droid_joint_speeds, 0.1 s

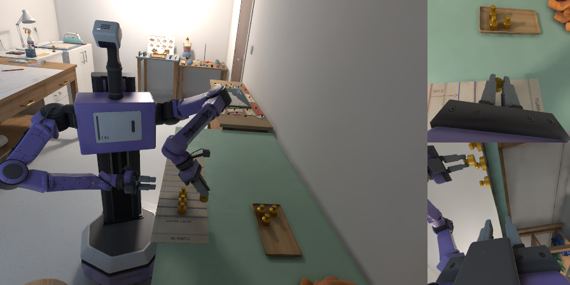R joints 66 32 60 126 124 -46 -138, 298 123 0, 31 95 0, 0 0 -100, 30. L joints 131 39 47 111 49 104 90, 531 279 105, 30 52 -80, 87 -50 0, 17. Torso joints 613. Base. Camera 1257 -44 715, -81 38 -45, 37 92 11

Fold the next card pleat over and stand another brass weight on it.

[0.00, -0.02, 0.02, -0.06, -0.03, 0.03, 0.07, 0.68, -0.07, -0.04, 0.01, -0.10, 0.02, -0.04, -0.03, 1.00, 0.000, -0.229, 0.000, 0.01]
